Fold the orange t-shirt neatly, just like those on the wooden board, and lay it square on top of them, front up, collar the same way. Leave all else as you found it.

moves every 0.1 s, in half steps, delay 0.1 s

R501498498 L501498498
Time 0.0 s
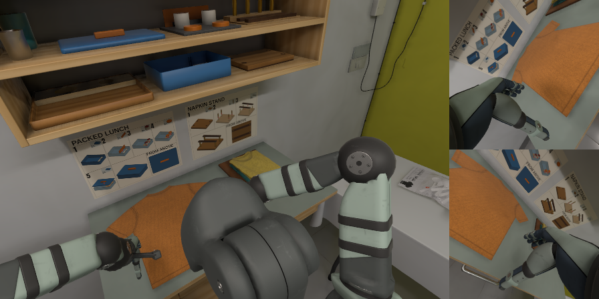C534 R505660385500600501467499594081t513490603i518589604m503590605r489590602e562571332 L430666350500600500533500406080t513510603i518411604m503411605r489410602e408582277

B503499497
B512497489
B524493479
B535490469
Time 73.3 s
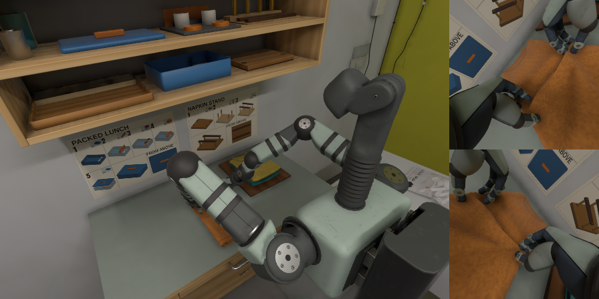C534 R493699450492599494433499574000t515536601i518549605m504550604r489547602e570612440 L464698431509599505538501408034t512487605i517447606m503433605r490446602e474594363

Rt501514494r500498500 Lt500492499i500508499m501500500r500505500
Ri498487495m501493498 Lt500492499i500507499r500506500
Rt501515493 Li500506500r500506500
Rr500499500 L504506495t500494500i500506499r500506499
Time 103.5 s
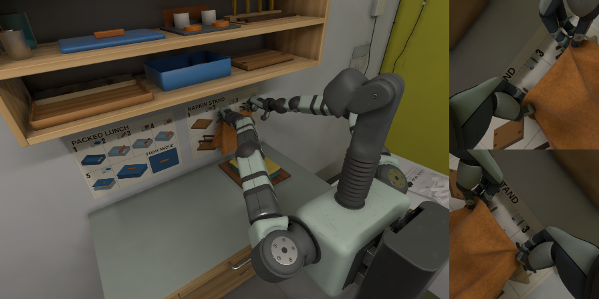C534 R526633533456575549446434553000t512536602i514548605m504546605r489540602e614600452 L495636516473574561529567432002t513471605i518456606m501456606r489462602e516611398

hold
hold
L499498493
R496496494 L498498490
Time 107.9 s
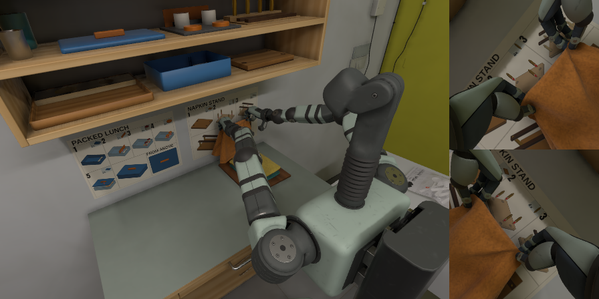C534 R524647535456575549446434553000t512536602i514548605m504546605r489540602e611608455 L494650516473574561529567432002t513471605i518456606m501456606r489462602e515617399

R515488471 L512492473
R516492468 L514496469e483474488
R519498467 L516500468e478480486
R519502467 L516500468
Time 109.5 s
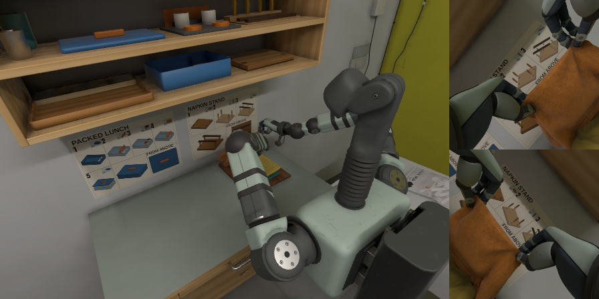C534 R539653510455574551447433551000t512536602i514548605m504546605r489540602e634603451 L509655492473573562529568432002t513471605i518456606m501456606r489462602e509598391

R514516473502500501500 L513516475
R512514477 L511514479
R511512481 L510512482502500501500
R506510485 L506508485
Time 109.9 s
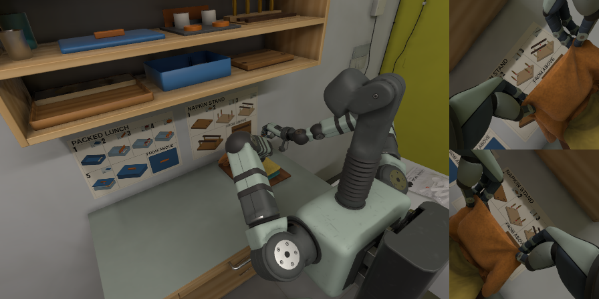C534 R542657505455573552447432551000t512536602i514548605m504546605r489540602e638605450 L512658488473573563528568433002t513471605i518456606m501456606r489462602e509598391

R504506491 L505506489
R501502492
hold
L500498496
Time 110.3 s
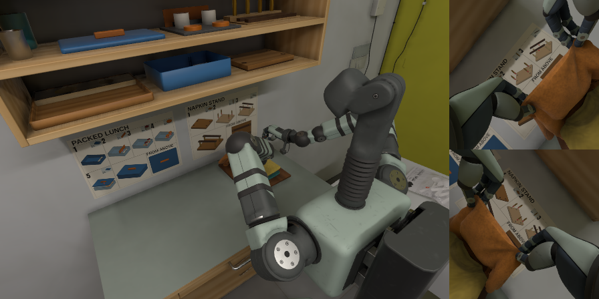C534 R543658503455573552447432551000t512536602i514548605m504546605r489540602e639606450 L513660486473573563528569433002t513471605i518456606m501456606r489462602e510598391

hold
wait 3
R502500495502500501500 L501500494
R504504491e505514504 L504504491
R507508488 L506508487
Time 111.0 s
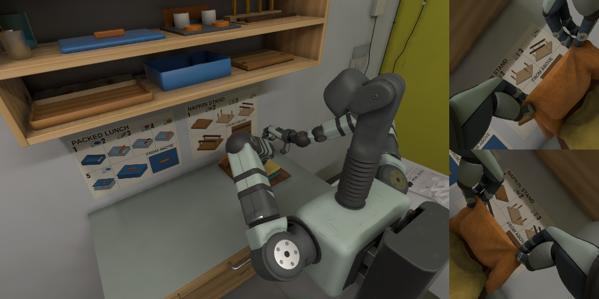C534 R543658503455573552447431550000t512536602i514548605m504546605r489540602e639606450 L513660486473573563528569433002t513471605i518456606m501456606r489462602e510598391

R509510484 L509510484502500501500
R511514481 L512514481
R511518479502500501500 L511518479
R511520479 L511522479
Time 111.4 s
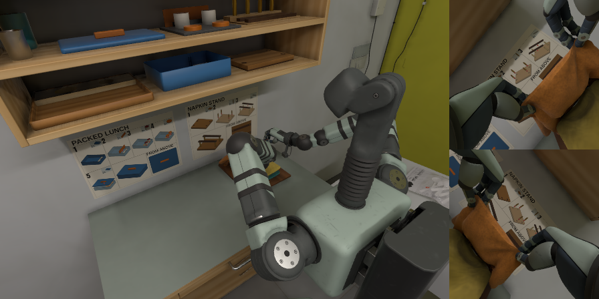C534 R545661500455573552447431550000t512536602i514548605m504546605r489540602e642609451 L515662483472572564528569434002t513471605i518456606m501456606r489462602e510599392

R513520480 L513520480502500501500
R511520479501500503500 L513520480
R511522479 L511520479502498501500e498524510
R511522479 L511522479e487532510
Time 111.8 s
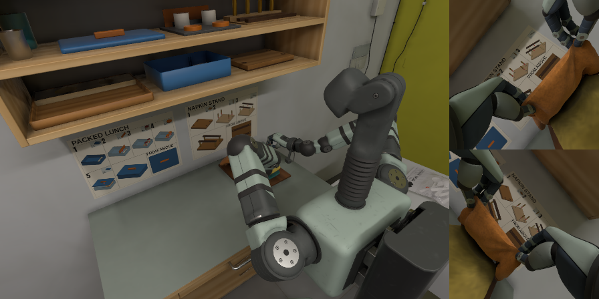C534 R548666496454572553448430550000t512536602i514548605m504546605r489540602e644613451 L517667479472572564528570434002t513471605i518456606m501456606r489462602e510603393

R511522481 L509522480e481534509
R510522482 L508522482e488530508
R509524480 L510524482e499526508
R511524481 L512524481e502528510
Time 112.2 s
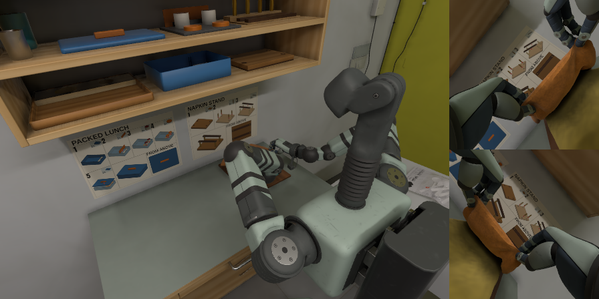C534 R550671493454571553448430549000t512536602i514548605m504546605r489540602e645617452 L519672476471571564528570434002t513471605i518456606m501456606r489462602e507609395

R510522482 L511522481
R510524482 L509524480
R511524481 L509524480
R511522481 L511522481
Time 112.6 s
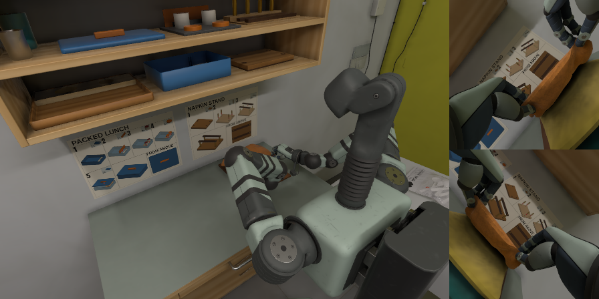C534 R553677489454571553448430549000t512536602i514548605m504546605r489540602e644622453 L522678472471571564528570435002t513471605i518456606m501456606r489462602e507615397

R510522482 L512520481
R507520484 L509518484
R506516485 L506516485
R505510489 L506512487e514508504
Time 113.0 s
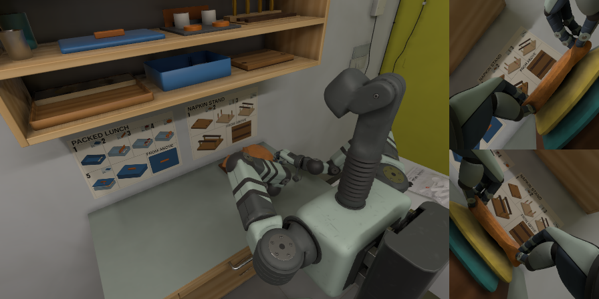C534 R555682486454571553448430549000t512536602i514548605m504546605r489540602e644626454 L524683469472571564528570435002t513471605i518456606m501456606r489462602e508622399

R504506491 L502510490e520498504
L501506492e514496502
R500502496
R499500497 Lt504466483
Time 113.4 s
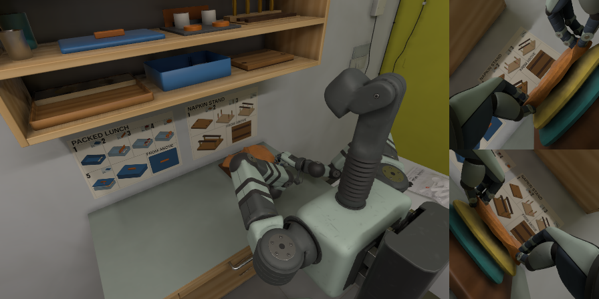C534 R556684484454571553448430549000t512536602i514548605m504547605r489540602e644628454 L525684468471571565528571435003t513471605i518456606m501455606r489462602e511623400

hold
hold
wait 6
R499496497t503518492 L500502496i497523489
R496494498t503510496i503489496m500497498r500505500 L499498497t503475489i498515493m503506496r500495500
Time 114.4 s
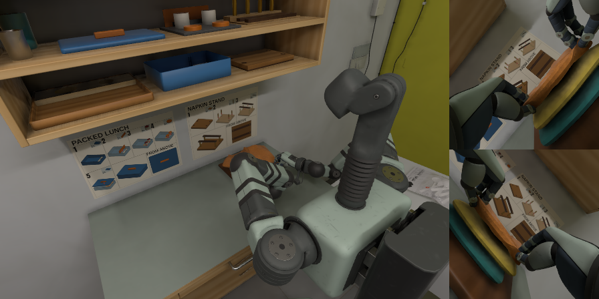C534 R556684484454571553448430549000t512536602i514548605m504547605r489540602e644628454 L525684468471571565528571435002t513471605i518456606m501455606r489462602e511623400

R496494498t501495501i504502499m500506500r500513501 L499496497t501494497i500497500m503495499r500488500
R496494498t500485502i502510500m500512500r500516500 L499496497t500507499i499487499m502487499r499481500
R498494499t499483502i501512500m500512500r501511500 L500494500t499510499m501487499r500486500
R498494499r500509499 L500492500t499512500i498485497m501488499r501491500
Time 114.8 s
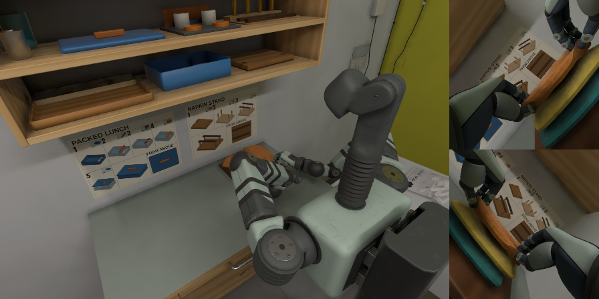C534 R555683484454571553448430549005t513532603i517550605m503551605r489551603e644627454 L525683468471571564528570435007t513471604i519452607m503450605r489452602e511621400

R496494498t500494501i501504500m500503500 L498492499t499507500i499491499m500495500r501495500
R496494498 Lt500502500i500497500m500499500
Rr500501500 Lm500502500
L500498496t500496500i500499501m500500501
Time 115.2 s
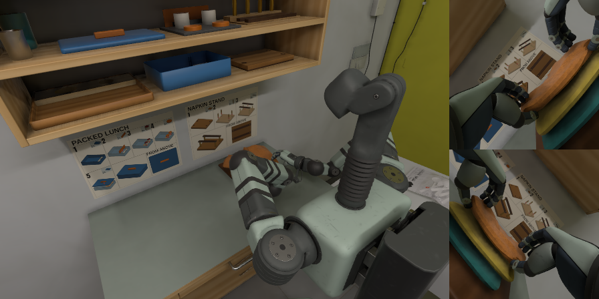C534 R555682485454571553448430549027t512520605i518559605m503559605r489559602e644627454 L524682469471571564528570435029t512481604i517439604m503440605r490442602e511620399

R503498493 L503498493t501487498i500503500m500502500r500502500e513492501
R506498487 L506498487t502479494i500508498m500504498e527488503
R509498484 L508498486t502480494i500510498m500506498r500503500e539480502
R510498482 L505496489t501492498i500505499m500504499r500503500e541478501
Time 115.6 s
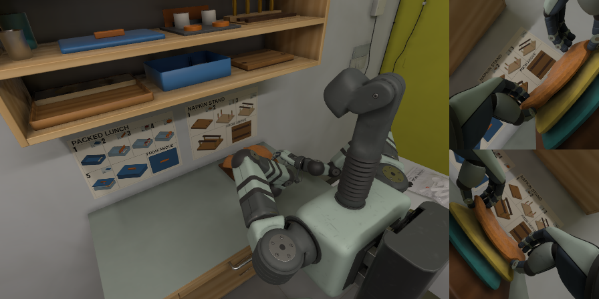C534 R555682484454571553448430549027t512520605i518559605m503559605r489559602e644627454 L525682468472571564528570434016t513471603i517443605m503442605r490442602e514619400

R506498487 Lt500502501i500500501m500501500r500503500e524486500
L500498496t499504502r500503500
Lt499504502i500499500m500501500r500503500
Lt499504502i500499500m500501501
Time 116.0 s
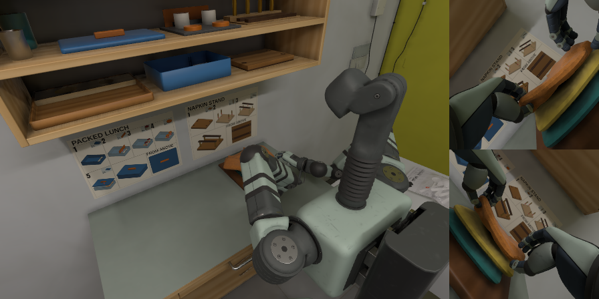C534 R557682482454571553448430549027t512520605i518559605m503559605r489559602e645628453 L526682467471571564528570435009t514466602i518445605m503444604r490446602e519616400

Lt499503501
Lt500503501r500501500
Lr500501500
L501500498
Li500499500
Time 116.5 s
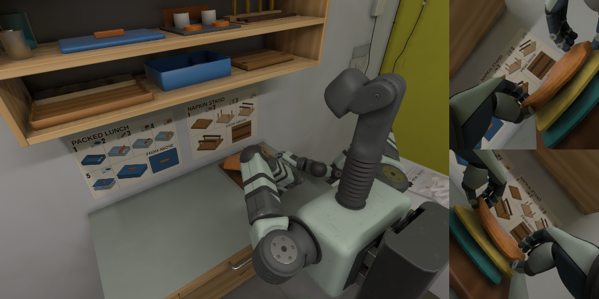C534 R557682482454571553448430549027t512520605i518559605m503559605r489559602e645628453 L526682467471571564528570434014t513471604i518444605m503445605r490448602e520616400

Lt500501500
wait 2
R500498496t500497500i500503500m500503500r500503500 L500498496498502499500t500502500i500499500m500499500r500499500
R501498494498500499500t500494500i500506500m500506500r500507500 L500498496496502498500t500508501i500495501m500494501r500493500
R501498494495500496500t500492500i500508500m500508500r500509500 L500496496495500498500t500514501i500491501m500489501r500487500
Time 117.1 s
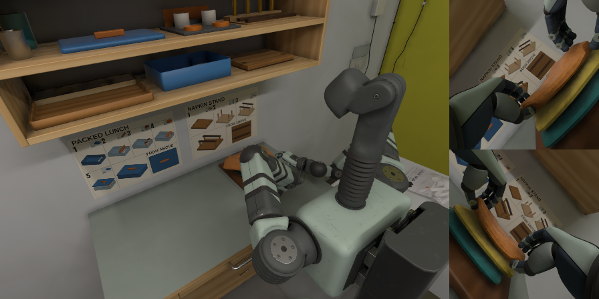C534 R557682482454571553448430549028t512519605i518559605m503559605r489560602e645628453 L526682467472572564528570434016t513473604i518443605m503445605r490448602e519615399

R503498493493500495500r500506500 L501498494493500497500t500515500i500491500m500488500r500489500
R504496491493500495500 L501498494492500494500r500489500
R501496492492500494500 L501496494490500493500
R501496492490500493500 L500496491486502492500t500505500
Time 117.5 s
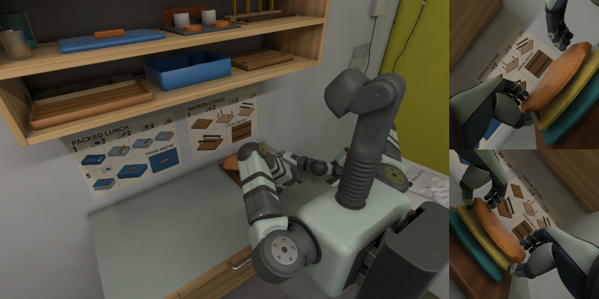C534 R557682481456575549446434552042t512512605i518567605m503567605r489568602e647625452 L526682467474576560530565430039t513485604i518434605m503433605r490436602e517612398

R503496493488500493500 L499496493484502491500t500504500
R501494492488500493500 L499496493484502491500
R502494495489500491500 L499494493486502492500t500500501
R502494495489500491500 L497492492486502492500t500499500
